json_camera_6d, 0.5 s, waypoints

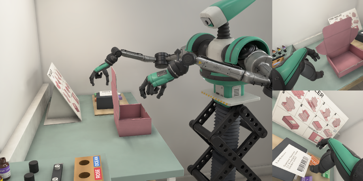R -226 -44 1689, -1 97 24, -99 2 -10, 71, tips 15 4 124, 24 90 125, 6 90 125, -10 40 66, -21 39 59. L 65 19 1124, -17 81 56, 98 10 16, 43, tips 14 -18 124, 24 -76 125, 6 -76 125, -10 -40 67, -21 -39 60. Base. Camera 1377, -1 -97 -25
{"right": {"position": [-0.226, -0.044, 1.689], "rotation": [0.106, 0.244, -0.964, -0.994, 0.020, -0.105], "gripper": 0.071, "thumb": [0.015, 0.004, 0.124], "index": [0.024, 0.090, 0.125], "middle": [0.006, 0.090, 0.125], "ring": [-0.010, 0.040, 0.066], "little": [-0.021, 0.039, 0.059]}, "left": {"position": [0.065, 0.019, 1.124], "rotation": [-0.071, -0.580, 0.811, 0.982, 0.101, 0.158], "gripper": 0.043, "thumb": [0.014, -0.018, 0.124], "index": [0.024, -0.076, 0.125], "middle": [0.006, -0.076, 0.125], "ring": [-0.010, -0.040, 0.067], "little": [-0.021, -0.039, 0.060]}, "base": [0.000, 0.000, 0.000]}

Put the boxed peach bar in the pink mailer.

{"right": {"position": [-0.230, -0.046, 1.695], "rotation": [0.089, 0.254, -0.963, -0.996, 0.012, -0.089], "gripper": 0.072, "thumb": [0.015, 0.003, 0.124], "index": [0.024, 0.090, 0.125], "middle": [0.006, 0.090, 0.125], "ring": [-0.010, 0.040, 0.066], "little": [-0.022, 0.039, 0.059]}, "left": {"position": [0.066, 0.019, 1.124], "rotation": [-0.071, -0.578, 0.813, 0.982, 0.101, 0.158], "gripper": 0.044, "thumb": [0.015, -0.017, 0.124], "index": [0.024, -0.076, 0.125], "middle": [0.006, -0.076, 0.125], "ring": [-0.010, -0.040, 0.066], "little": [-0.021, -0.039, 0.060]}, "base": [0.000, 0.000, 0.000]}
